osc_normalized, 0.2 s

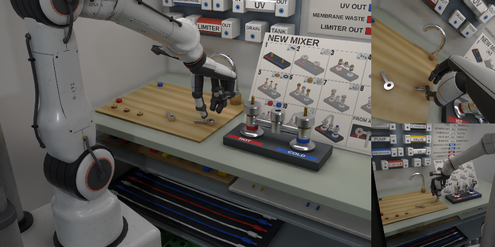R 561 109 62, 2 0 -100, 100 8 2, 34, tips 21 39 176, 34 94 178, 9 95 178, -14 57 94, -30 56 84. Base. Camera -274 -738 587, 59 68 -43, 74 -67 -4

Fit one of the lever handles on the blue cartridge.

[0.000, -0.004, -0.016, 0.000, 0.000, 0.000, 0.50, 0.000, 0.000, 0.000, 0.000, 0.000, 0.000, 0.000, 0.000, 0.000, 0.000, 0.000, 0.000, 0.000, 0.000, 0.000, 0.000, 0.000, 0.000]
